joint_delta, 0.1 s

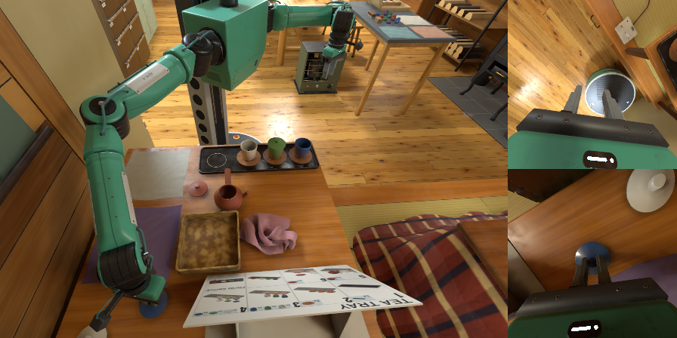R joints 68 89 -89 54 -82 66 -145, 386 -904 32, 6 -12 -99, -94 -34 -1, 16. L joints 89 43 -76 121 96 -102 63, 468 159 219, -1 0 -100, -26 -97 0, 40. Torso joints 525. Base. Camera 672 -885 725, -31 57 -76, 86 50 2

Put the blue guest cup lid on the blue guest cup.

R502501502501497504500494 B500500500
